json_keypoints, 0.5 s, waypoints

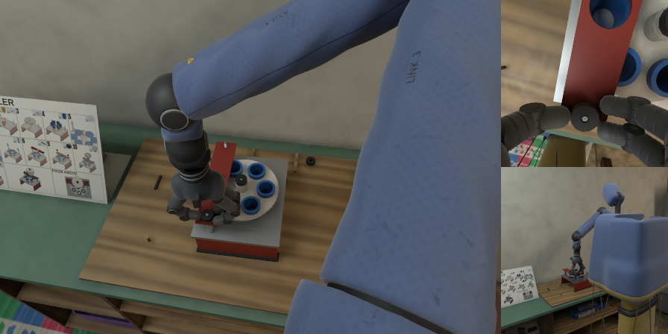R 557 -67 172, 0 -1 -100, 5 -100 1, 29, tips 0 -26 158, 15 25 160, -15 25 160. Camera 141 -215 907, 61 6 -79, 4 -100 -4
{"arm": {"points": [556.7, -66.4, 291.7, 555.5, -42.6, 171.6, 558.2, -91.5, 171.8], "thumb": [0.0, -26.4, 158.2], "index": [15.2, 25.3, 160.4], "middle": [-15.2, 24.9, 159.7]}}

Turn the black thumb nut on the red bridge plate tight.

{"arm": {"points": [555.2, -68.5, 291.4, 533.7, -55.0, 171.6, 575.3, -80.8, 171.3], "thumb": [0.0, -26.6, 158.3], "index": [15.2, 25.0, 160.4], "middle": [-15.2, 24.7, 159.6]}}
